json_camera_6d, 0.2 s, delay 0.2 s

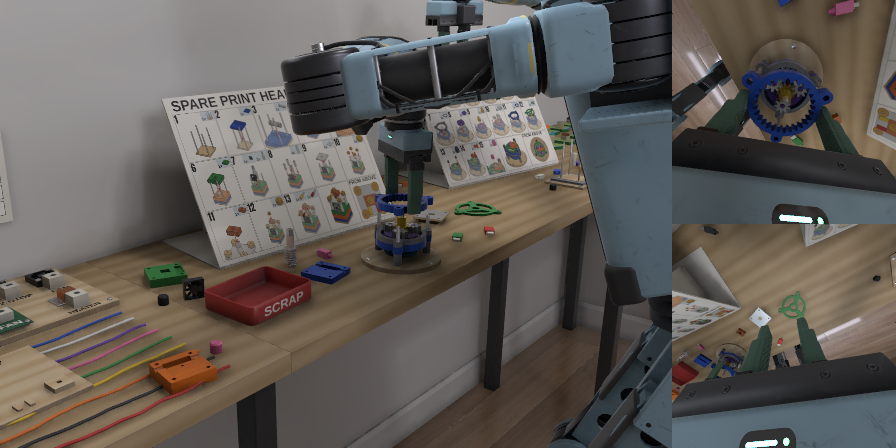R 238 -330 1471, 0 95 30, 86 -16 49, 33. L 110 -41 1191, 1 96 30, -31 -28 91, 83. Base. Camera 429, 0 -95 -30
{"right": {"position": [0.238, -0.330, 1.471], "rotation": [-0.516, -0.261, 0.816, 0.857, -0.155, 0.492], "gripper": 0.033}, "left": {"position": [0.110, -0.041, 1.191], "rotation": [-0.951, 0.097, -0.295, -0.311, -0.279, 0.909], "gripper": 0.083}, "base": [0.000, 0.000, 0.000]}

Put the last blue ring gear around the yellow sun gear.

{"right": {"position": [0.238, -0.330, 1.472], "rotation": [-0.515, -0.261, 0.816, 0.857, -0.155, 0.492], "gripper": 0.033}, "left": {"position": [0.111, -0.026, 1.198], "rotation": [-0.951, 0.092, -0.296, -0.310, -0.288, 0.906], "gripper": 0.073}, "base": [0.000, 0.000, 0.000]}
